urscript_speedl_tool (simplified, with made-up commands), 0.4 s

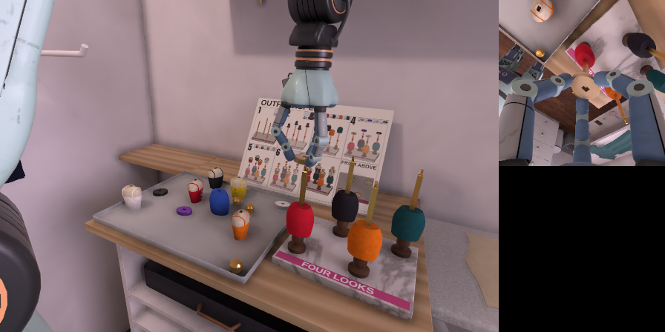R 103 160 485, -1 100 0, 98 1 -21, 31, tips 0 -22 146, 22 13 146, -20 12 146. Base. Camera 385, 1 36 93, 100 -3 0

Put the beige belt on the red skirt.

speedl(in_tool([-0.002, 0.005, 0.015, 0.00, 0.00, 0.12]), a=5)
rq_move(227)
set_thumb([0.000, 0.000, 0.000])
set_index([-0.005, 0.000, -0.002])
set_middle([0.000, 0.000, 0.000])
set_base([0.000, 0.000, 0.000])
